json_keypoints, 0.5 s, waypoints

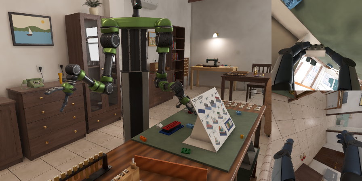R 467 -593 1055, 61 -60 -52, 36 -38 85, 126, tips 0 -75 146, 12 74 147, -12 74 147. L 396 361 883, 49 53 -69, -87 20 -46, 39, tips 0 28 144, 12 -25 146, -12 -31 147. Base. Camera 1687 -310 1350, -96 17 -20, 18 98 -3
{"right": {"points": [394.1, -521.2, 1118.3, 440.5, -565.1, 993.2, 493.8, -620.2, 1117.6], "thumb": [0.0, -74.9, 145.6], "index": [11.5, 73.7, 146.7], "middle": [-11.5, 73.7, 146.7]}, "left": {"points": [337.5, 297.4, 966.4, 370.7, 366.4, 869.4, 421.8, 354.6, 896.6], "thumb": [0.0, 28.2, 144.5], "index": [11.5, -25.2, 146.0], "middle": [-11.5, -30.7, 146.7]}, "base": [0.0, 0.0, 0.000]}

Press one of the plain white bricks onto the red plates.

{"right": {"points": [394.0, -521.2, 1118.3, 440.4, -565.2, 993.2, 493.7, -620.2, 1117.6], "index": [11.5, 73.6, 146.8], "middle": [-11.5, 73.6, 146.8]}, "left": {"points": [343.1, 296.7, 980.1, 373.3, 369.3, 886.8, 404.5, 338.2, 883.2], "thumb": [0.0, 20.3, 142.7], "index": [11.5, -21.8, 144.9], "middle": [-11.5, -20.1, 144.7]}, "base": [-0.4, 0.3, 0.000]}
